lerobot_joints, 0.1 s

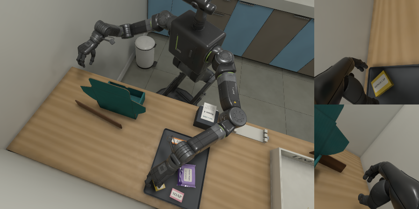R joints 44 49 -14 108 47 -68 16, 583 -320 1016, 42 7 -90, 89 15 43, 38, tips 15 20 124, 24 73 125, 6 74 125, -10 40 66, -22 39 60. L joints 82 51 -70 65 68 -54 -14, 672 427 924, 16 30 -94, -92 39 -3, 86, tips 15 3 124, 24 -98 126, 6 -98 125, -10 -40 66, -21 -39 60. Torso joints 247. Base. Camera 764 433 1772, -37 -32 -87, -74 67 7
{"right_j1.pos": 44.3, "right_j2.pos": 48.8, "right_j3.pos": -13.6, "right_j4.pos": 108.2, "right_j5.pos": 46.8, "right_j6.pos": -68.4, "right_j7.pos": 16.3, "right_grip.pos": 40, "right_thumb_x.pos": 15.0, "right_thumb_y.pos": 20.2, "right_thumb_z.pos": 124.4, "right_index_x.pos": 23.6, "right_index_y.pos": 73.2, "right_index_z.pos": 125.3, "right_middle_x.pos": 5.9, "right_middle_y.pos": 73.6, "right_middle_z.pos": 124.9, "right_ring_x.pos": -9.8, "right_ring_y.pos": 40.2, "right_ring_z.pos": 66.3, "right_little_x.pos": -21.7, "right_little_y.pos": 39.0, "right_little_z.pos": 59.9, "left_j1.pos": 82.1, "left_j2.pos": 50.8, "left_j3.pos": -69.9, "left_j4.pos": 64.9, "left_j5.pos": 67.8, "left_j6.pos": -54.3, "left_j7.pos": -14.4, "left_grip.pos": 89, "left_thumb_x.pos": 15.3, "left_thumb_y.pos": 2.7, "left_thumb_z.pos": 124.2, "left_index_x.pos": 23.8, "left_index_y.pos": -98.1, "left_index_z.pos": 125.8, "left_middle_x.pos": 5.8, "left_middle_y.pos": -98.0, "left_middle_z.pos": 125.4, "left_ring_x.pos": -10.4, "left_ring_y.pos": -39.8, "left_ring_z.pos": 66.2, "left_little_x.pos": -21.3, "left_little_y.pos": -38.8, "left_little_z.pos": 59.6, "t1.pos": 247.5, "forward.pos": 0.0, "left.pos": 0.0, "turn_left.pos": 0.0}

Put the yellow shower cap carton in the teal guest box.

{"right_j1.pos": 44.3, "right_j2.pos": 48.8, "right_j3.pos": -13.6, "right_j4.pos": 108.2, "right_j5.pos": 46.8, "right_j6.pos": -68.4, "right_j7.pos": 16.3, "right_grip.pos": 40, "right_thumb_x.pos": 15.2, "right_thumb_y.pos": 19.9, "right_thumb_z.pos": 124.0, "right_index_x.pos": 23.8, "right_index_y.pos": 74.0, "right_index_z.pos": 125.5, "right_middle_x.pos": 5.9, "right_middle_y.pos": 73.9, "right_middle_z.pos": 125.2, "right_ring_x.pos": -9.8, "right_ring_y.pos": 40.2, "right_ring_z.pos": 66.6, "right_little_x.pos": -21.5, "right_little_y.pos": 39.0, "right_little_z.pos": 60.0, "left_j1.pos": 78.8, "left_j2.pos": 50.1, "left_j3.pos": -69.8, "left_j4.pos": 62.9, "left_j5.pos": 67.3, "left_j6.pos": -50.5, "left_j7.pos": -15.2, "left_grip.pos": 81, "left_thumb_x.pos": 15.3, "left_thumb_y.pos": -3.2, "left_thumb_z.pos": 124.2, "left_index_x.pos": 23.8, "left_index_y.pos": -94.8, "left_index_z.pos": 125.8, "left_middle_x.pos": 5.8, "left_middle_y.pos": -93.1, "left_middle_z.pos": 125.4, "left_ring_x.pos": -10.6, "left_ring_y.pos": -39.9, "left_ring_z.pos": 66.3, "left_little_x.pos": -20.9, "left_little_y.pos": -38.8, "left_little_z.pos": 59.6, "t1.pos": 247.4, "forward.pos": 0.0, "left.pos": 0.0, "turn_left.pos": 0.0}
